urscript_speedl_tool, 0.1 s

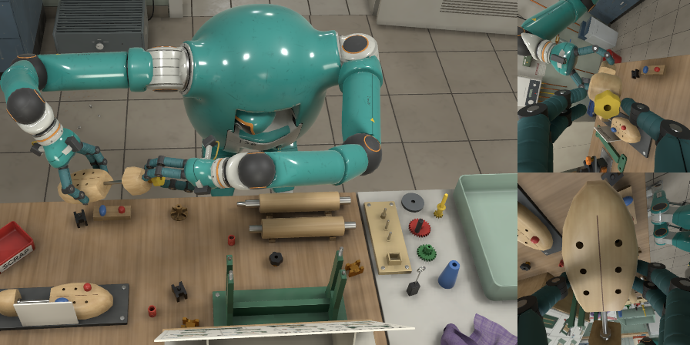R -313 1204 968, 46 88 -12, 25 0 97, 68, tips 0 -45 145, 12 42 146, -12 39 146. L -158 1125 923, -86 44 25, 49 85 20, 42, tips 0 30 146, 12 -29 147, -12 -29 147. Base. Camera 1408, 4 77 64, 100 -5 0

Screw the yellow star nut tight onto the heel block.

speedl(in_tool([0.000, 0.000, 0.000, 0.00, 0.00, 0.00]), a=5) # right
rq_move(147) # right
set_thumb([0.000, 0.000, 0.000]) # right
set_index([0.000, 0.000, 0.000]) # right
set_middle([0.000, 0.000, 0.000]) # right
speedl(in_tool([-0.006, 0.022, -0.004, 0.00, 0.00, 0.00]), a=5) # left
rq_move(182) # left
set_thumb([0.000, -0.054, -0.005]) # left
set_index([0.000, 0.051, 0.001]) # left
set_middle([0.000, 0.041, 0.001]) # left
set_base([0.000, 0.000, 0.00])
